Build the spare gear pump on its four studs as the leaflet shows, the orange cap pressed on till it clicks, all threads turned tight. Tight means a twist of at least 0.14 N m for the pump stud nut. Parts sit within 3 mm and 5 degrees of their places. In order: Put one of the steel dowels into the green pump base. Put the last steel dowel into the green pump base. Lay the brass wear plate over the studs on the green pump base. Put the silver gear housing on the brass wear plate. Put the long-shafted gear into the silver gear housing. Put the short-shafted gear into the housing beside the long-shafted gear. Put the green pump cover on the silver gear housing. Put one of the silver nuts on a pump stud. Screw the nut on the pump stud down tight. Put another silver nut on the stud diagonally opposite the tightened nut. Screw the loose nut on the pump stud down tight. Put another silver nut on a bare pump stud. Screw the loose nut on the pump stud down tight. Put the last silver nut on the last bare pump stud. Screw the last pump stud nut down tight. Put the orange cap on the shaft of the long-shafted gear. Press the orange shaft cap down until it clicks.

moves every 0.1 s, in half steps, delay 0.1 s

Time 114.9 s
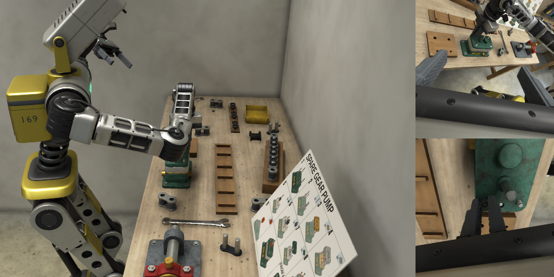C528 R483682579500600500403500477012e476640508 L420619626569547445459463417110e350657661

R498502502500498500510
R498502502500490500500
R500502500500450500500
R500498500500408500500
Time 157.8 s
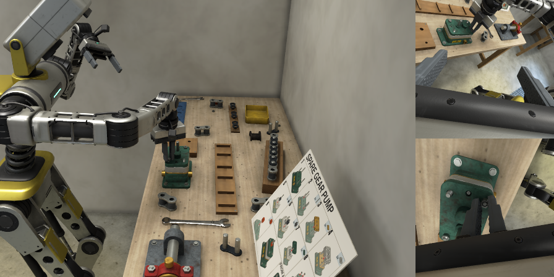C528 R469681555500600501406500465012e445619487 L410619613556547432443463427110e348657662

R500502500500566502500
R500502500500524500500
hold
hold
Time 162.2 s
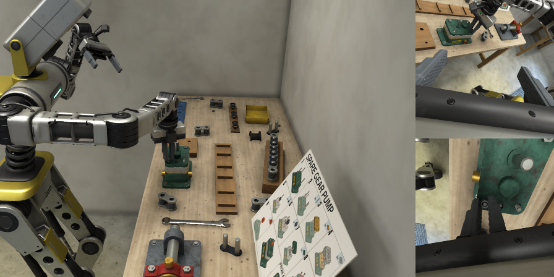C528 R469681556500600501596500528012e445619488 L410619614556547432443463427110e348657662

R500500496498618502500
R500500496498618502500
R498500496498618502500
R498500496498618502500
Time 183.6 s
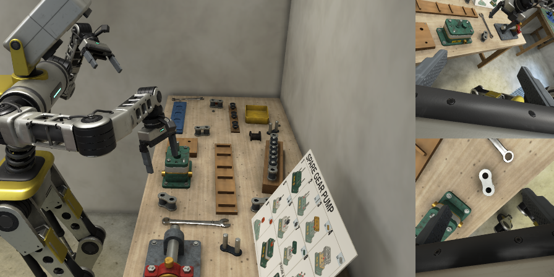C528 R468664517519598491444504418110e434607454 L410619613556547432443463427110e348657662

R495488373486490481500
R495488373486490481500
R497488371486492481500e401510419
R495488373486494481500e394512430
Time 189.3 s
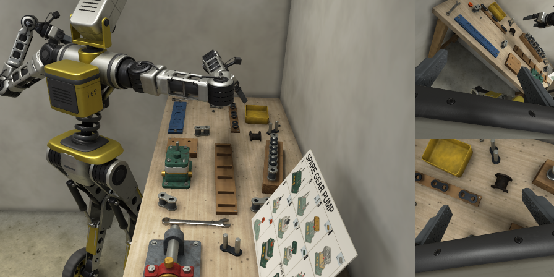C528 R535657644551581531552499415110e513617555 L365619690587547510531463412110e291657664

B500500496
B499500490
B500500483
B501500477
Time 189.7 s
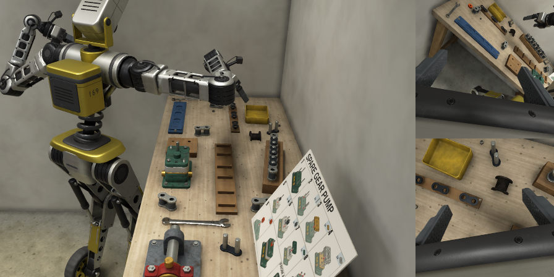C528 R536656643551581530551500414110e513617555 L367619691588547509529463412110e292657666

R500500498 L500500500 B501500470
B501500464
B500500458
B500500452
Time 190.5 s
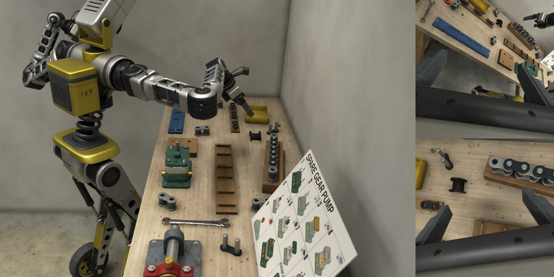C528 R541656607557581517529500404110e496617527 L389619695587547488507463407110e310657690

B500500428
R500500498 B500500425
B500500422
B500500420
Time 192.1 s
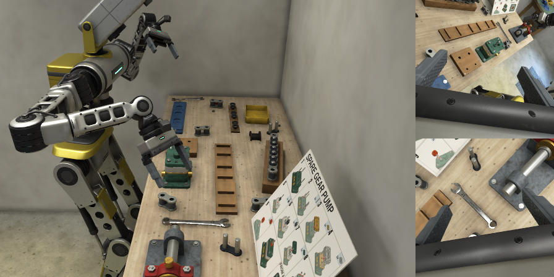C528 R477656487546581463438500422110e386617478 L462619662540547421428463441110e412657724

B500500439
B500500444
R502500502 B500500449
B500500455
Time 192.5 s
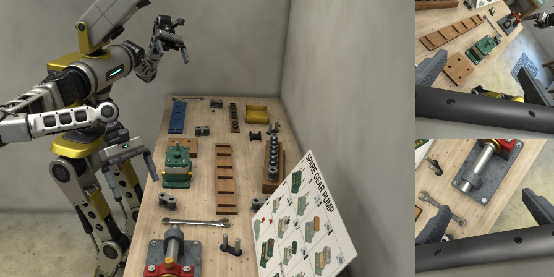C528 R452656473539581455424500435110e361617481 L470619648524547415418463456110e433657718

B500500461
B500500467
L500500502 B500500474
B500500481
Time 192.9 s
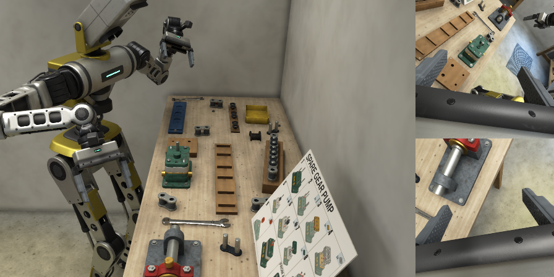C528 R435656467533581451417500444110e346617486 L475619638514547413414463466110e446657712

R502500500 B500500487
B500500493
R502500500
hold
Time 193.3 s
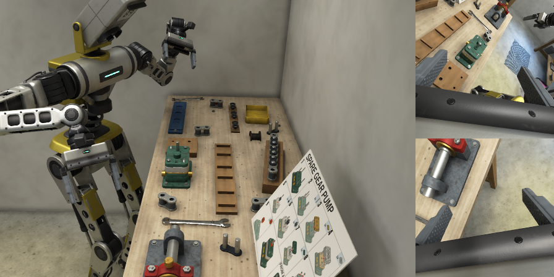C528 R430656465531581449414500448110e341617488 L476619635510547412412463470110e451657710

hold
hold
L520512506502498500460
L541528514504494500460
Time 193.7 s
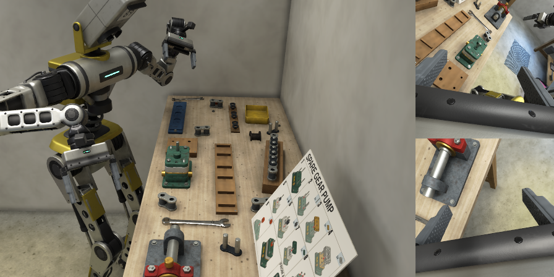C528 R430656465530581449414500448110e341617488 L476619635510547412412463470110e451657710

L566544522508490503460
L586554530512486503460
L599560535514482501460
L603564537516480501500
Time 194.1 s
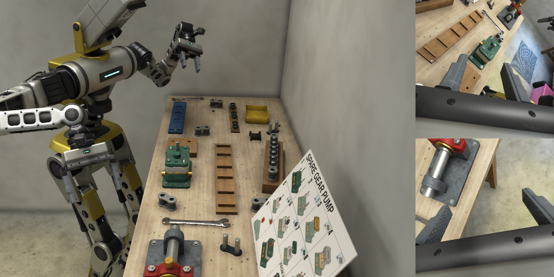C528 R430656465530581449414500448110e341617488 L489628640515552416415463462038e448659709

L603564537518478502500
L605564537518476500500e507476513
L605564537518474500500
L605562539520474500500
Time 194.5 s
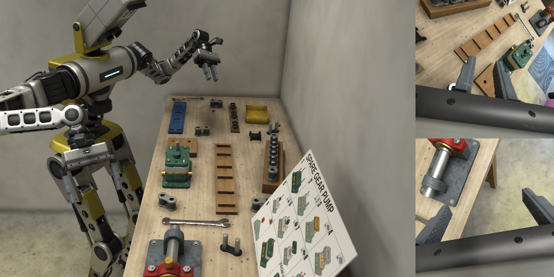C528 R430656465530581449414500448110e341617488 L512642647526562426423468445028e449656711

L607562539520472500500
L607560539518472500500
L605560539516472499500
L605560539516472497500
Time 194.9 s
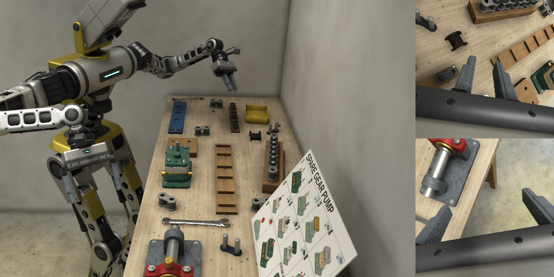C528 R430656465530581449414500448110e341617488 L534655656538572442435476428028e454649713

L605562539518472498500
L603560539516472495500
L591552534512476495500e546440498
L580546527510480497500e553420495
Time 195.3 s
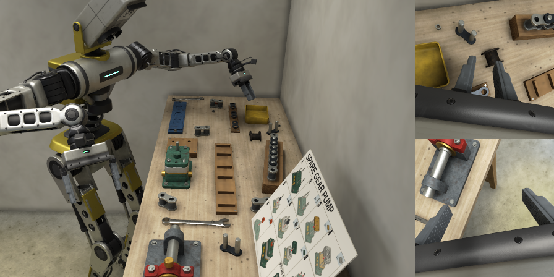C528 R430656465530581449414500448110e341617488 L557669664549577460451486414028e464640713

L570542524510482497500e559382489
L562536525508484497500e565358472
L554532523506488497500e571380448
L555530519504488496500e570426436
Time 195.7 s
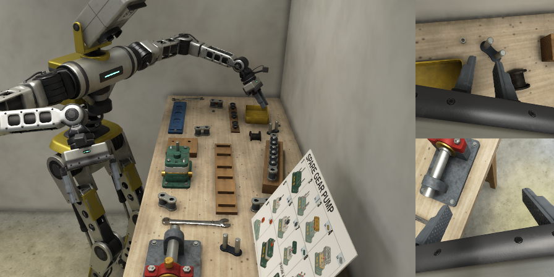C528 R430656466530581449414500448110e341617488 L571679670554579472462494408028e477617710

L555536517506488497500e560468437
L553540515506490497500e553504444
L541538510504492498500e544518454
L526532504e532506459
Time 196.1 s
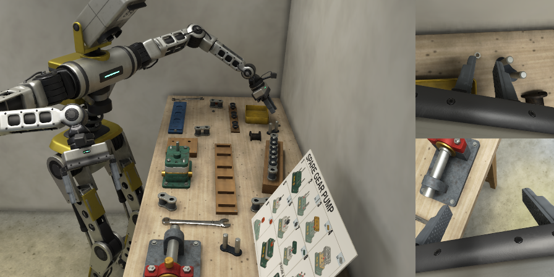C528 R430656465530581449414500448110e341617488 L583687674558579480470498405028e490608697

L516522501502498498500e530494458
L510510503502498498500e519492472
hold
hold
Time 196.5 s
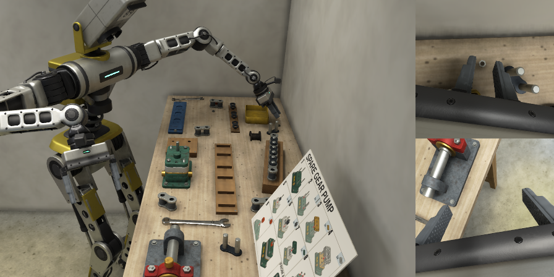C528 R430656465530581449414500448110e341617488 L587692674559579483472500404028e496608689

L500500500
hold
hold
R500504500
R500512500e500510500 Le498500500
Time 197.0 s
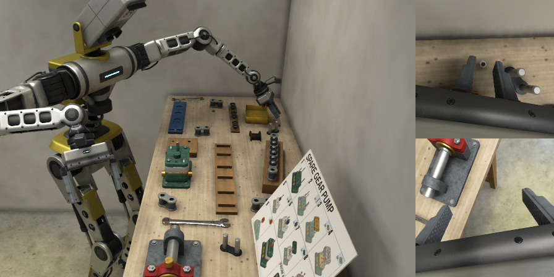C528 R430656465530581449414500448110e341617488 L588692675559579483472500404028e496608689

R500520500e500520500 Le496502500
R500526500e500528500 L500498498e494506501
R500532500e500534500 Le494508503
R500536500e500538500 Le492512503
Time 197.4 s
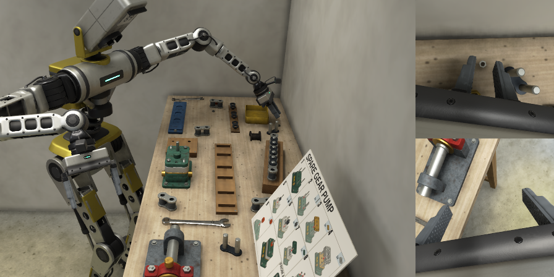C528 R430661465530581449414500448110e341620488 L587692674559579483472500404028e495609689

R500536500e500538500 Le492512503
R500536500e500536500 Le492512501
R500534500e500534500 L500500500e492512501
R500528500e500530500 Le494512501
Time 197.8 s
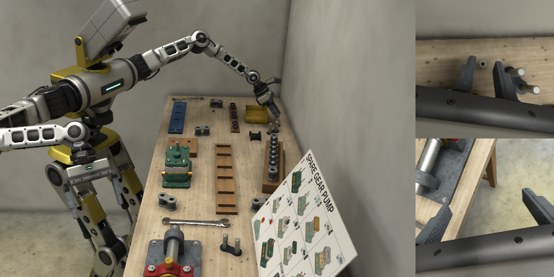C528 R430670466530581449414500448110e341629488 L587692674559579483472500404028e493611690

R500522500e500524500 L500500500e494510501
R500516500e500516500 Le496508500
L500502500
hold
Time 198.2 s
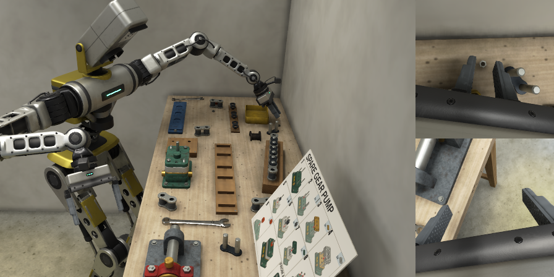C528 R430674465530581449414500448110e341634488 L588692675559579483472500404028e492614690

hold
hold
hold
L500502498500492502500
L502506498500486504500
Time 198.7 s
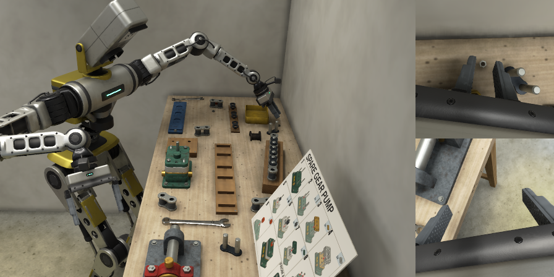C528 R430674465530581449414500448110e341634488 L587692675559579483473500404028e492614690

L504510496499478506500
L504516496501472506500
L506522497501470506500
L508526499501474506500
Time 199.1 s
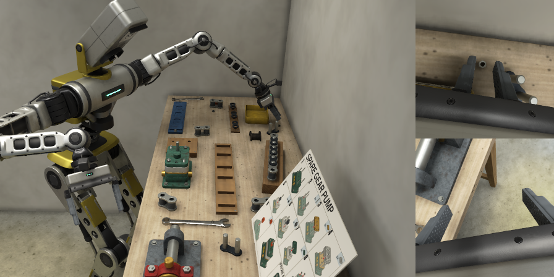C528 R430674465530581449414500448110e341634488 L588695674558581494490500400028e496610681

L510528501502482504500
L508528501500490500500
L506524499
L506518501500500500500
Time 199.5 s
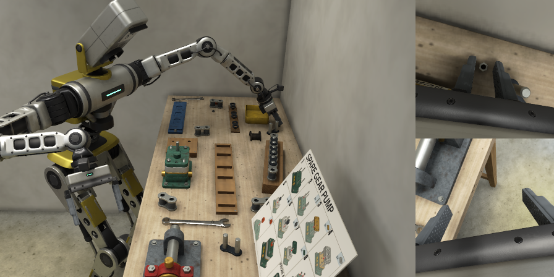C528 R430674465530581449414500448110e341634488 L590701674556583501502500400028e500613673

L504510500
L500504500500500500472
hold
hold
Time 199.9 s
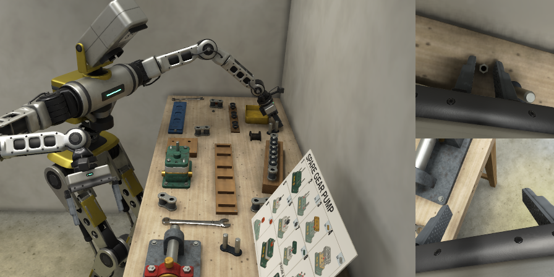C528 R430674465530581449414500448110e341634488 L591703674556583501502500400014e501615672

hold
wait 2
L500488500
L500476500
L494464497500502500500
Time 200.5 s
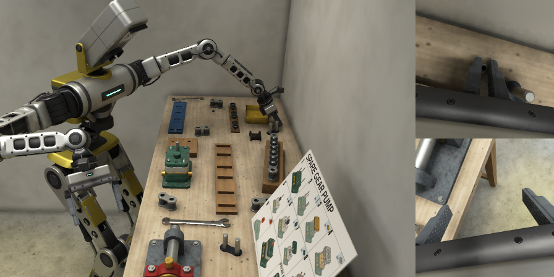C528 R430674465530581449414500448110e341634488 L591702674556583501502500400012e501614672

L486456497500506502500
L470448493502510502500
L451442490500512502500
L429436484500518500500
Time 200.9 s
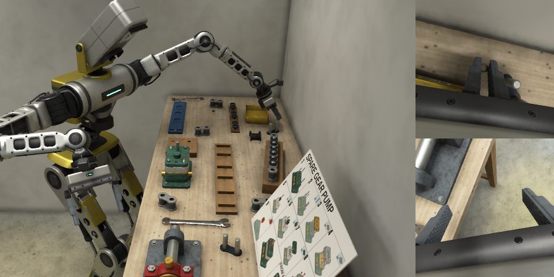C528 R430674465530581449414500448110e341634488 L587693673556583499498500400012e497606674

L411434480500524502500
L404434478500526502500
L402438475500526502500
L404440478502526500500
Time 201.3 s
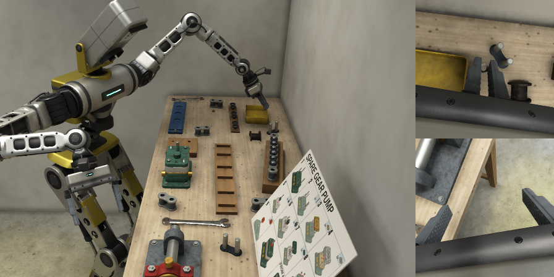C528 R430674465530581449414500448110e341634488 L570678669555583490482500402012e482589682

L410444478500524500500
L425452483500518500500
L445462487500512500500
L463474491500508502500
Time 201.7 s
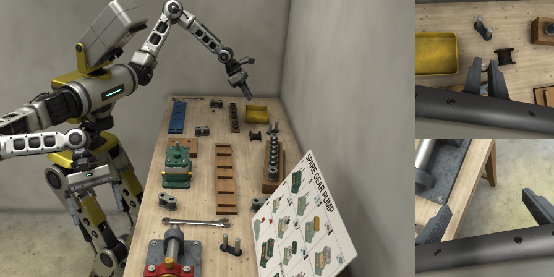C528 R430674465530581449414500448110e341634488 L550666665553583481466500406012e464580689

L474482494
L486492497500502500500
hold
L502500500
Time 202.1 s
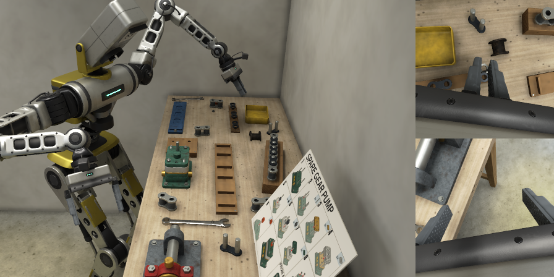C528 R430674465530581449414500448110e341634488 L544662663552583479462500407012e457577691

hold
Le499506508
Le496514520
Le495522530
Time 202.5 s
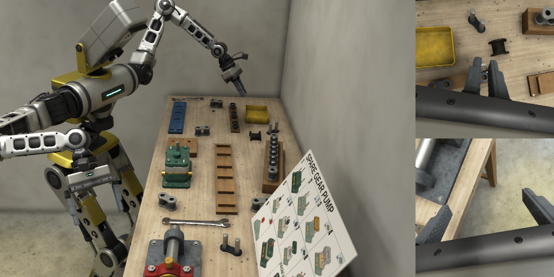C528 R430674465530581449414500448110e341634488 L544662663552583479462500407012e457578692

Le495528536
Le497534540
Le496540542
Le496546544
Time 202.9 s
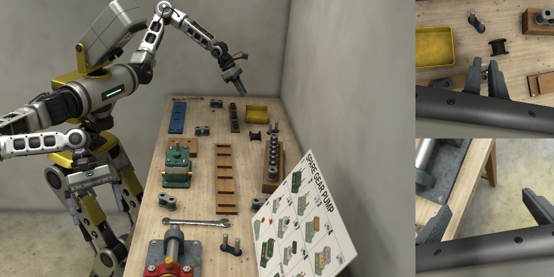C528 R430674465530581449414500448110e341634488 L544662663552583479462500407012e456584699

Le498552544
Le500556542
Le502562540
Le503566536
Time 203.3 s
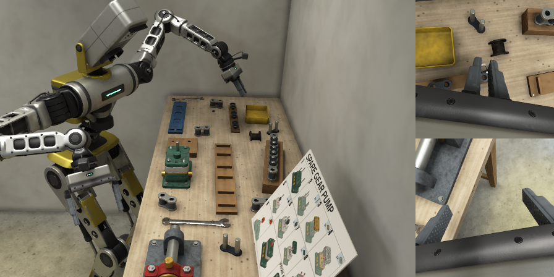C528 R430674465530581449414500448110e341634488 L544662663552583479462500407012e456595709

Le505566531
Le506566527
Le508562521
Le509556515
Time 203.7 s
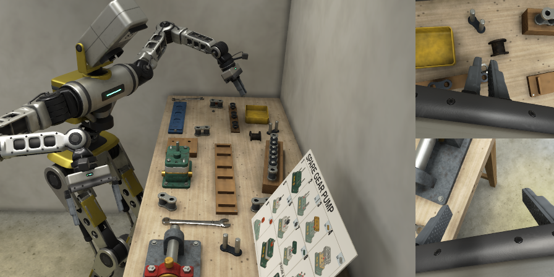C528 R430674465530581449414500448110e341634488 L545662663552583479462500407012e457610716

Le509554511
Le507548509
Le506532505
hold
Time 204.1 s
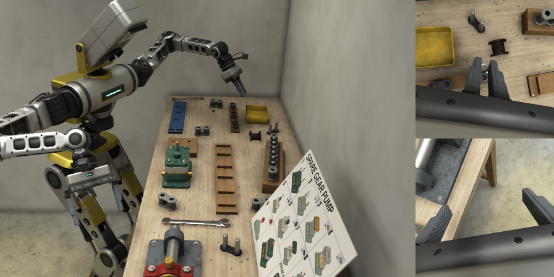C528 R430674465530581449414500448110e341634488 L545662663552583479462500407012e458621718

hold
hold
L488498479500502500500
L474498452500504500500
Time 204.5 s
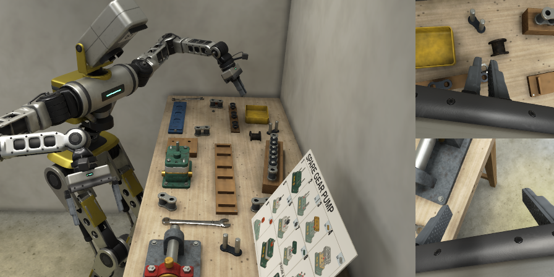C528 R430674465530581449414500448110e341634488 L544662663552583479462500407012e459623718

L458498424500506500500
L446498403500508502500
L439498392500510502500
L439500388500512502500
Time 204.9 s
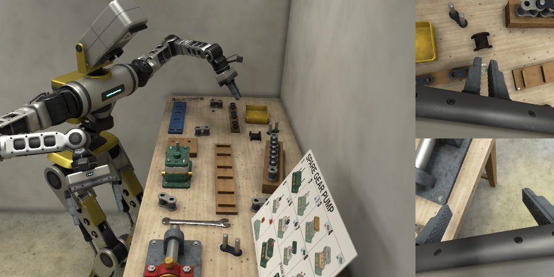C528 R430674465530581449414500448110e341634488 L536661648551583477458500409012e464625717

L438500386500512500500
L438500386500514500500e597562428
L439502388500514502500
L439502388500514502500
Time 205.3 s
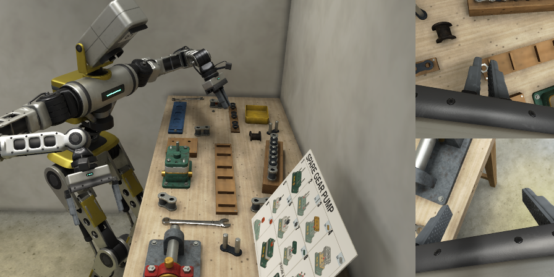C528 R430674465530581449414500448110e341634488 L522661623548583472450500413012e482637706

L438504386500514500500
L438506386500516500500
L438508386498516500500e553508374
L438510386498514500500e542480383
